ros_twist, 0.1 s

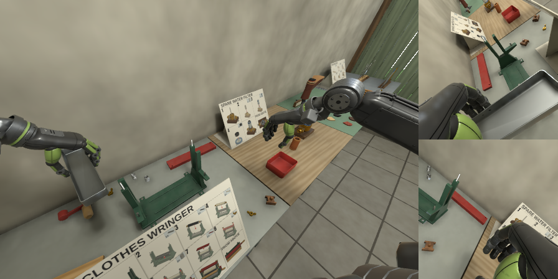R 434 -341 335, 0 0 -100, 91 41 0, 35, tips 15 22 124, 21 72 125, 4 72 125, -13 73 122, -28 75 109. L 472 272 331, -4 10 -99, -52 85 11, 50, tips 15 -15 124, 20 -80 125, 4 -80 125, -13 -80 121, -28 -76 109. Base. Head -14 40. Camera 106 -21 670, 75 -19 -64, -25 -97 0

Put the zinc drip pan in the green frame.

right_twist: {linear: {x: 0.000, y: 0.000, z: 0.000}, angular: {x: 0.00, y: 0.00, z: 0.00}}
right_gripper: {position: 0.035}
right_thumb: {thumb_x: 0.000, thumb_y: 0.000, thumb_z: 0.000}
right_index: {index_x: 0.000, index_y: 0.000, index_z: 0.000}
right_middle: {middle_x: 0.000, middle_y: 0.000, middle_z: 0.000}
right_ring: {ring_x: 0.000, ring_y: 0.000, ring_z: 0.000}
right_little: {little_x: 0.000, little_y: 0.000, little_z: 0.000}
left_twist: {linear: {x: 0.052, y: -0.102, z: 0.065}, angular: {x: 0.00, y: -0.02, z: 0.76}}
left_gripper: {position: 0.036}
left_thumb: {thumb_x: 0.000, thumb_y: 0.000, thumb_z: 0.000}
left_index: {index_x: 0.000, index_y: 0.000, index_z: 0.000}
left_middle: {middle_x: 0.000, middle_y: 0.000, middle_z: 0.000}
left_ring: {ring_x: 0.000, ring_y: 0.000, ring_z: 0.000}
left_little: {little_x: 0.000, little_y: 0.000, little_z: 0.000}
cmd_vel: {linear: {x: 0.000, y: 0.000}, angular: {z: 0.00}}
head: {pan: 0.00, tilt: 0.00}
